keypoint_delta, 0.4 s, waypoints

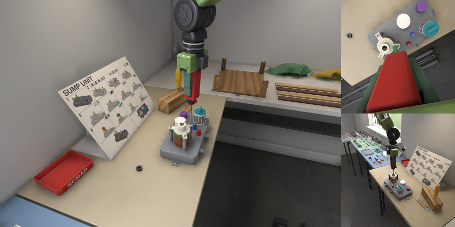R 68 304 616, 0 100 0, 60 0 80, 41. Camera 546, -1 53 85, 100 2 0

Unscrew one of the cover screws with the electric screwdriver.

R500506500506500508494500492
